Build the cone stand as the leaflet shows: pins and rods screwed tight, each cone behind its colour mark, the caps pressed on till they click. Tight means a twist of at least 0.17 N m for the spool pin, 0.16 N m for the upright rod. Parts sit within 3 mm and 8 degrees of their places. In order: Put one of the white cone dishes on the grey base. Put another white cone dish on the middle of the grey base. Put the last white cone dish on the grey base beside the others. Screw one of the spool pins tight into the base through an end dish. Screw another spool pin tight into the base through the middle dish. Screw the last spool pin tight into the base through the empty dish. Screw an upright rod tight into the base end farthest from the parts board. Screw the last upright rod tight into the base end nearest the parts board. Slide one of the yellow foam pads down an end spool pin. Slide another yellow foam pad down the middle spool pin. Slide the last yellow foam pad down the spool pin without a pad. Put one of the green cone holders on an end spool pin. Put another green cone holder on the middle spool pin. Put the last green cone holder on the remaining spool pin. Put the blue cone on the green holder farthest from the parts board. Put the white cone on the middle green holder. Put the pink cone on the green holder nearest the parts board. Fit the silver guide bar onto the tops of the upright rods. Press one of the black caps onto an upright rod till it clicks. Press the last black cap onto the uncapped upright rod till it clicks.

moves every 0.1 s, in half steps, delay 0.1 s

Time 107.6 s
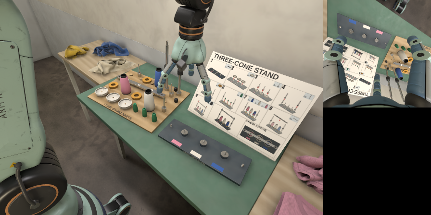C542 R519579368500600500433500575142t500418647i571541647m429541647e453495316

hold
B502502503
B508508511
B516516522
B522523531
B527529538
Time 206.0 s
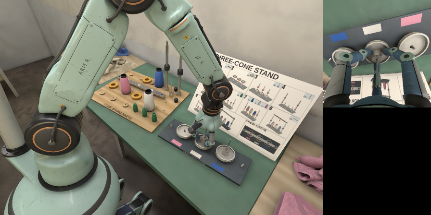C542 R542641365500600500473500596033t500476647i522512647m478512647e485511358

R500500500500386498500
R500500500500396498500
R500500500500436500500
R500500500
R500500500500496500500
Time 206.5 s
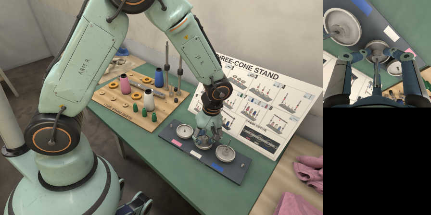C542 R542641366500600500411499545033t500476647i522512647m478512647e485511358

hold
hold
R500500500500504500500t500505500i495498500m504498500
hold
R500500500500504500500t500505500i495497500m504498500
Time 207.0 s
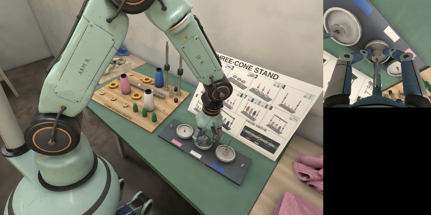C542 R542641366500600500411499546029t500478647i520511647m480511647e485511358

R500500500500506500500t500505500i495497500m505498500
Rt500503500i495497500m504498500
R500500500500512500500t500499500i495497500m504497500
R500500500500550500500t500504498i495497497m504497498
R500500500498590500500t500512495i487493492m512493493
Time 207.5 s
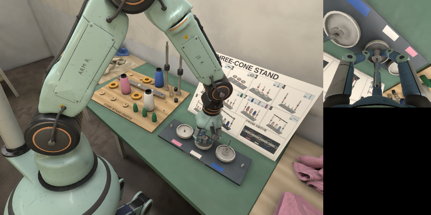C542 R542641365500600500417500556021t500481647i515508648m484509647e485511358

R502502500498608501500t500518491i480490487m519488487
R502500500500614502500t500518491i478489486m521486486
R502498500500614500500m519486487
R502498499500614500500m519485487
R502498499500612500500
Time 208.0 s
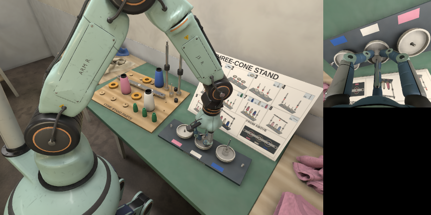C542 R542641365499600500514500599017t500484646i514507646m486510646e486512359

R502498499500612500500t500516492
R502498499500612500500
R502498499500612500500
R502498499500614500500i477491486m518484487
R500498498500612500500
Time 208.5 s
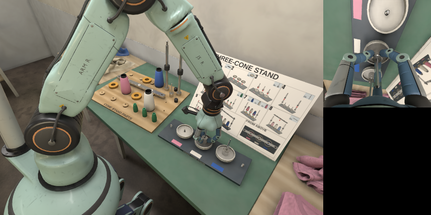C542 R542641366499600500593501537017t500483646i514507646m486510646e486512359

R501498496500614500500
R501498496500612500500
R501498496500612500500
R501498496500612500500
R501498496500614500500
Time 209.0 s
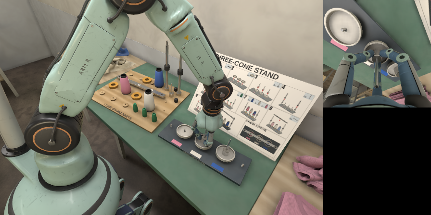C542 R542641366500600500578500437017t500483646i514507646m486509646e486512358

R499498498500612500500
R499498498500614500500
R499498498500612500500
R499498498500612500500
R499498498500612500500i478492487m518484487
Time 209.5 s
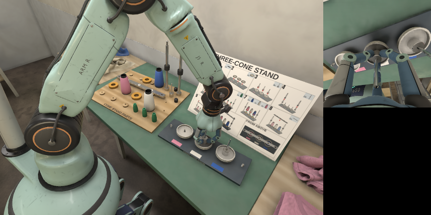C542 R542641365500600500484501401017t500483646i514507646m485509646e486512358

R499498498500614502500
R498498500500614502500
R498498500500614500500
R498498500500606500500
R500498500500566500500
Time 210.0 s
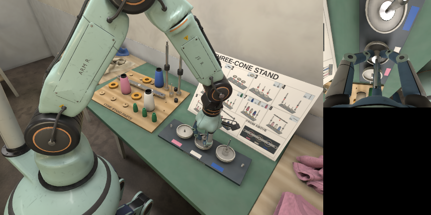C542 R542641365501600500410501456017t500483646i513508646m484508646e486511358

Ri480491488
R500498502500504500500
hold
hold
R500498502500498500500t500513494i485492492m515489491
R500498502500496500500t500504498i495497497m506496497
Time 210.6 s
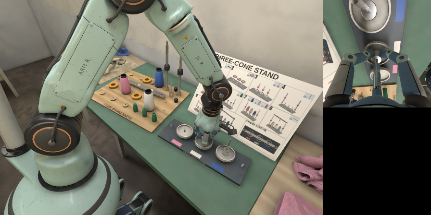C542 R542641365501600500403501474017t500483646i512508646m484508646e485511358

R500498500500494500500t500499500i501501500m499500500
R500498500500486500500t500497500i502502500m497501500
R500500502498450500500t500495500i504502500m496502500
R500500500498410500500t500494500i507503500m495503500
R500500500500392500500m497503500
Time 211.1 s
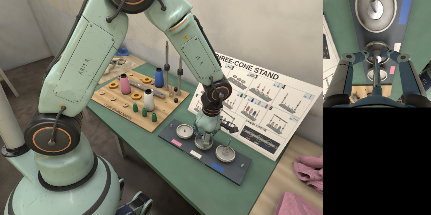C542 R542641365501600500414501448026t500478647i516511646m480510647e485511358

R500500500500390500500t500498500m499502500
R500500500500386500500i502500500
R500500500500386500500
R500500500500388500500
R500500500500388500500
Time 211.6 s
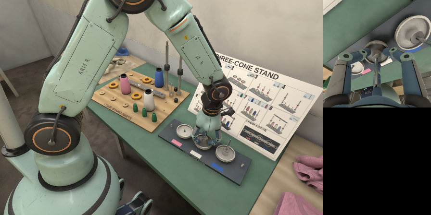C542 R542641365500600500492500400033t500475647i521512647m479512647e485511358

R500500500500390500500
R500500500500388500500
R500500500500388500500
R502500500500386500500
R502500500500388500500
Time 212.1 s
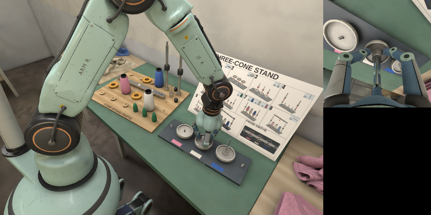C542 R542641365500600500588500452033t500475647i521512646m479512647e486512358

R500500500500386500500
R500500500500386500500
R500500500500390500500
R500500500500388500500
R500500500500386500500
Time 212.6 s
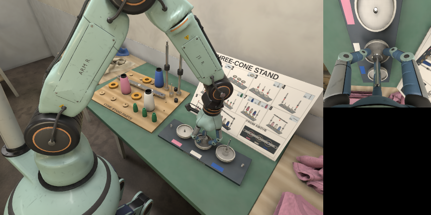C542 R542641365500600500590500544033t500475647i521512646m479512647e486512358

R500500500500388500500
R500500500500388500500
R498500500500386500500
R498500500500388498500
R500500500500388498500
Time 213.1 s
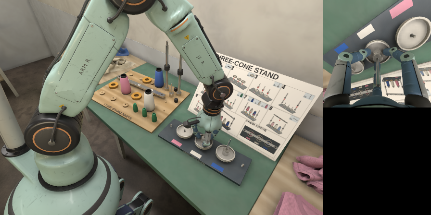C542 R542641365499600500506500600033t500475647i521512646m479512647e486512358

R500500500500388500500
R500500500500386500500
R500500500500394500500
R500500500500434500500
R500500500500476500500
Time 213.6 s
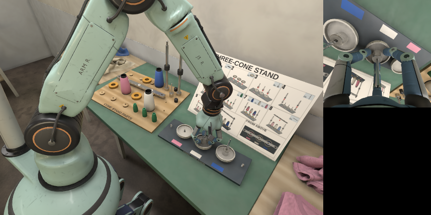C542 R542641365500600500414500551033t500475647i521512646m479512647e486512358

hold
hold
Rt500505500i496498500m504497500
R500500500500504500500
R500500500500506500500t500505500i496498500m504497500
R500500500500506500500t500505500i496498500m505498500
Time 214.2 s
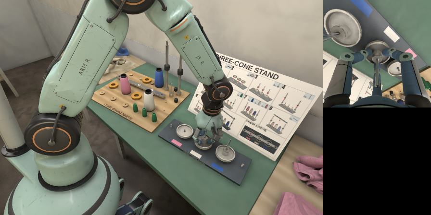C542 R542641365500600500412500548026t500480647i518510647m482510647e486512358

Rt500505500i496498500m505498500
R500500500500512500500t500505500i496498500m501500500
R500502500500550500500t500501500i499499500m503498499
R500502502500590500500t500507496i491495495m511493494
R498502501498608500500t500513493i483492490m518489490
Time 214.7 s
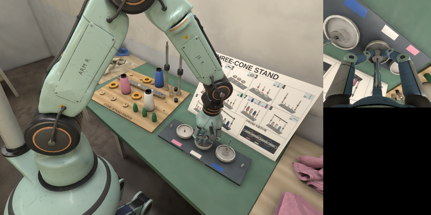C542 R542641365500600500429500570020t500483647i516508647m484510647e486512358

R500500500498610500500t500518490i477489486m522486486
R500498500500612500500i478490487
R500498502502612500500m521487487
R501498502500612500500i478491487
R502498500500612500500
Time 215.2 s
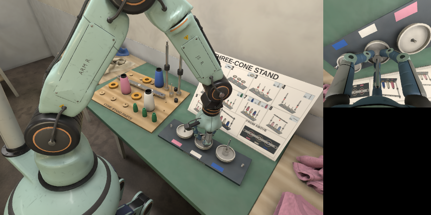C542 R542641365500600500525500597017t500484646i515507646m485509646e486512359

R502498500500612500500
R502498500500614500500
R502498500500612500500
R502498500502610500500
R502498499502614500500
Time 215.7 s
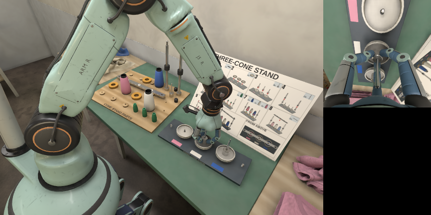C542 R541641365500600499593501537017t500484646i515507646m485508646e486512359

R502498499500614500500
R502498499500614500500i477492487m520487487
R502498499500612500500
R502498499500612500500
R502498499500612500500
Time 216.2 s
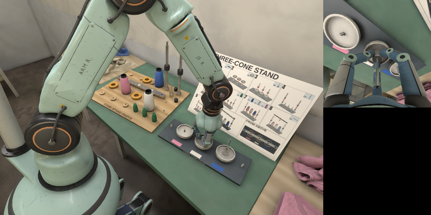C542 R542641366499600500571501429017t500484646i515507646m485508646e486512359

R500498498500614500500
R500498498500612500500
R500498498500612500500
R500498498500612500500
R499498498500612500500
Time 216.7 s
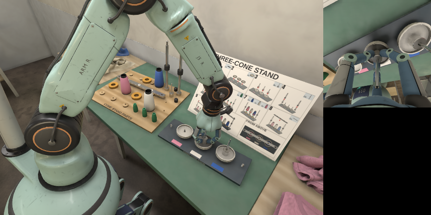C542 R542641366500600500474500403017t500484646i515507646m485508646e486512358

R499498498500612500500
R499498498500612500500
R499498498500606500500
R498498500500566500500
R498498500500524500500
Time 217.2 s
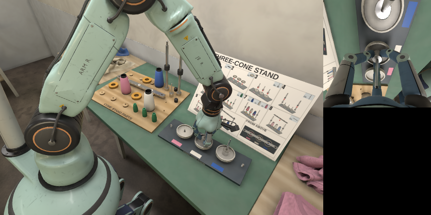C542 R542641365501600501407501463017t500484646i515507646m485508646e486512358

hold
hold
Rt500509496i488496494m511494494
R498498500500496500500t500501500i499500500m501500500
R498498500500494500500t500498500i502501500m498501500
R498498500500486500500t500496500i503502500m497502500
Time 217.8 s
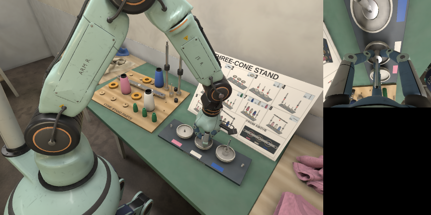C542 R542641365501600501404501473018t500483647i515508646m484508647e486511358

R500500500500448500500t500493499i505504499m495503499
R500500500500410500500t500493499i505504500m496504500
R500500500498392500500t500496500m497502500
R500500500498388500500m499501500
R500500500500388500500
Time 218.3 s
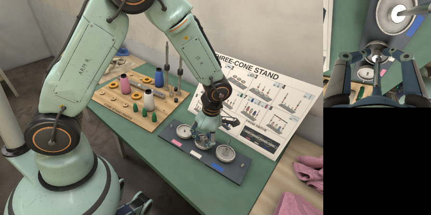C542 R542641365500600500435500424033t500475646i521512646m479512646e485511358

R500500500502388500500
R500500500500388500500
R502500500500388500500
R502500500500390500500
R500500498500390500500
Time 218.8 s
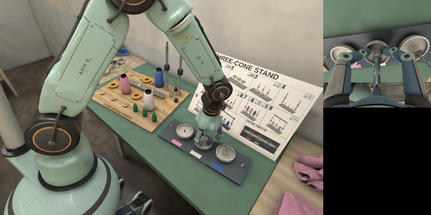C542 R542641365500600500535500406034t500475647i522512646m478512646e486512358

R500500500500386500500
R500500500500388500500
R500500500500388500500
R500500500502388500500
R500500500500386500500
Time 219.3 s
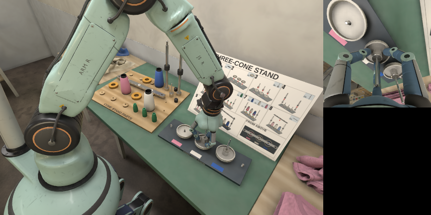C542 R542641365499600500600501493034t500475647i522512646m478512646e486512358

R500500500500388500500
R500500502500388500500
R500500500500388500500
R500500500500388500500
R500500500500388500500
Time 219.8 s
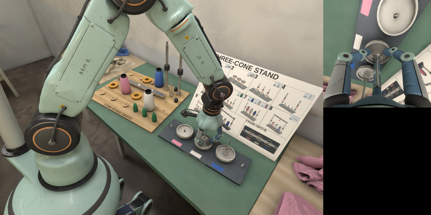C542 R542641365499600499555501584034t500475647i522512646m478512646e486512359

R500500500500388498500
R500500500500388498500
R498500500500388500500
R498500500500386500500
R500500500500388500500
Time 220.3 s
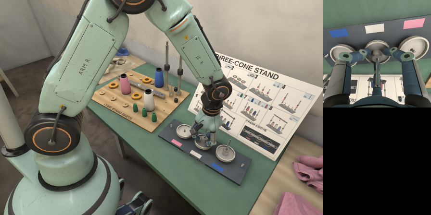C542 R542641365500600500454500589034t500475647i522512646m478512646e486512358

R500500500500398500500
R500500500500436500500
R500500500500476500500
hold
hold
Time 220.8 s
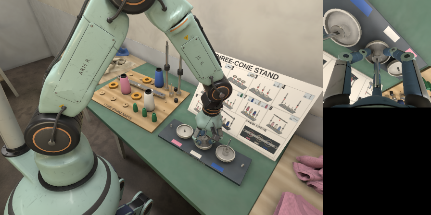C542 R542641365500600500412500547034t500475647i522512646m478512646e486512358

Rt500505500i496498500m504498500
R500500500500504498500
R500500500500506498500t500505500m504498500
R500500500500506500500t500505500i496498500m504498500
Rt500505500i496498500m504498500
R500500500500512500500t500505500m504498500
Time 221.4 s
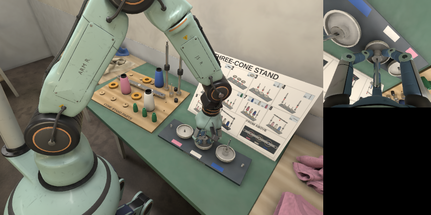C542 R542641365501600500413501550022t500482647i517510646m483510647e485511358

R500500500500550500500t500501499i499499499m501499499
R500502502500590502500t500507496i491495495m509494495
R500502502500606502500t500514493i483491491m517489490
R500500500500612500500t500518490i479489487m520487487
R500500500500614500500t500518491m519488488
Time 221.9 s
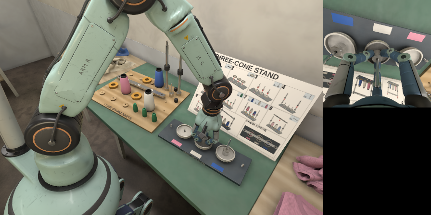C542 R542641366500600500453500588018t500483646i516508646m486509646e486512359

R500498500500614500500t500517491i480489488
R500498500500612500500
R500498500500610500500
R500498500502610500500
R500498500502612500500
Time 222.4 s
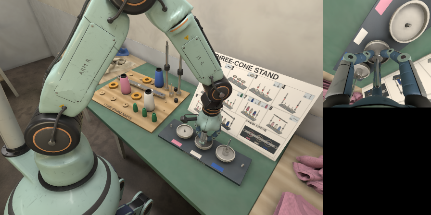C542 R542642365500600499562501579017t500484646i515509645m486509646e486512359

R500498500500614500500
R502498500500612500500
R502498500500612500500
R502498500500612500500
R502498500500612500500
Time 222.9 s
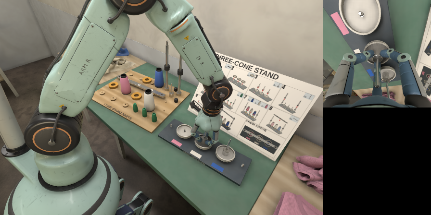C542 R542642365500600500600500495017t500484646i515509646m486508646e486512359

R500498500502612500500
R500498498500612500500
R502498499500612500500i481488488m518487488
R502498500500612500500
R500498498500614500500
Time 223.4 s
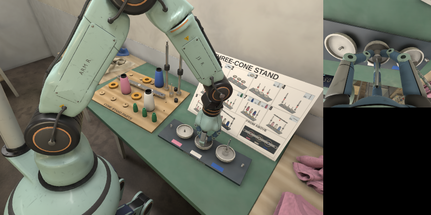C542 R542642366499600501536501407017t500483646i515508645m486508646e486512358

R500498498500614500500
R500498500500614500500
R500498500500612500500
R500498498500612500500
R500498498500614500500
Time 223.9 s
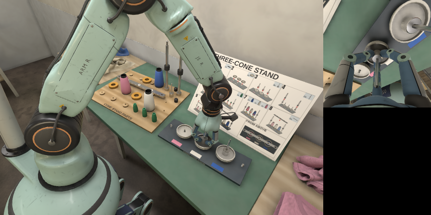C542 R542642366500600501436501423017t500483646i515508645m486508646e486512358

R500498498500604502500
R500498500500564502500
R500498500500522500500
hold
hold
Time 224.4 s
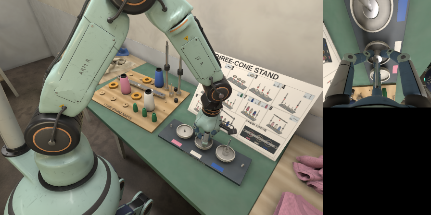C542 R542642366501600501404501473017t500483646i515509645m486508646e486512358

Rt500509496i490493495m509494495
R500498498500496500500t500501500i499500500m501500500
Rt500498500i502501500m498501500
R500500500500488500500t500496500i504502500m497502500
R500500500500450500500t500494500i505502500m496503500
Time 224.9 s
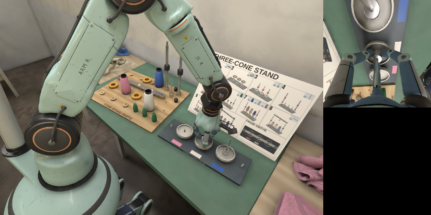C542 R542641365501600501405501468023t500481647i517510646m483509646e486512358

R500500500500410500500i505502500m495503500
R500500500500392500500t500497500i503501501m497502500
R500500500500386500500
R500500498500388500500
R500500498500388498500
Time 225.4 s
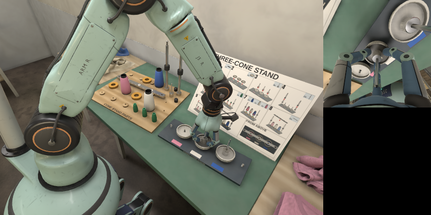C542 R542641365500600501472500404032t500476647i521512647m479512646e486512358

R500500500500388498500
R500500500500388500500
R500500500500388500500
R500500500500388500500
R500500500500388500500
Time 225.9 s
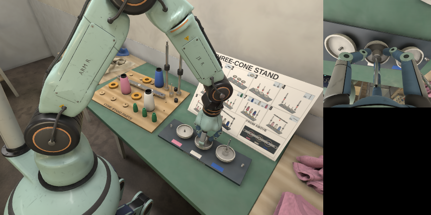C542 R542641365499600500570501428032t500476647i521512647m479512646e486512358

R500500500500388500500
R500500500500386498500
R500500502500388498500
R500500502500388500500
R500500500500388500500
